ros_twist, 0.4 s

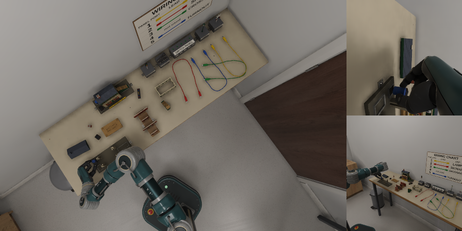R 570 -119 37, 9 -71 -70, 100 9 3, 3, tips 15 35 124, 16 61 125, 7 45 63, -10 43 56, -22 41 51. Base. Camera 276 -451 1277, 6 -9 -99, -84 -54 0

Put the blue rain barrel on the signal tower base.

twist: {linear: {x: -0.004, y: 0.001, z: -0.014}, angular: {x: 0.00, y: 0.00, z: -0.03}}
gripper: {position: 0.000}
thumb: {thumb_x: 0.000, thumb_y: 0.000, thumb_z: 0.000}
index: {index_x: 0.000, index_y: 0.000, index_z: 0.000}
middle: {middle_x: 0.000, middle_y: 0.000, middle_z: 0.000}
ring: {ring_x: 0.000, ring_y: 0.000, ring_z: 0.000}
little: {little_x: 0.000, little_y: 0.000, little_z: 0.000}
cmd_vel: {linear: {x: 0.000, y: 0.000}, angular: {z: 0.000}}
